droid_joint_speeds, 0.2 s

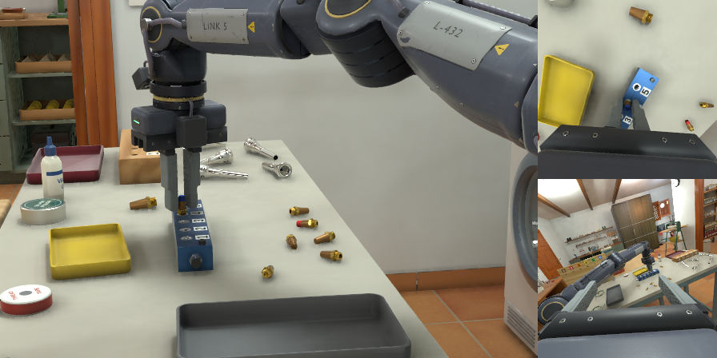R joints -18 -8 -23 133 76 63 66, 338 -66 341, 31 95 -7, 92 -32 -22, 110. L joints 14 74 -66 17 45 86 168, 654 466 50, 3 1 -100, 31 -95 0, 16. Torso joints 512. Camera -445 599 353, 95 -21 -25, -22 -97 -2

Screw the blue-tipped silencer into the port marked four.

[0.00, 0.00, 0.00, 0.00, 0.00, 0.00, 0.00, 0.00, 0.00, -0.01, 0.00, 0.01, 0.00, 0.02, 0.00, 1.00, 0.000]
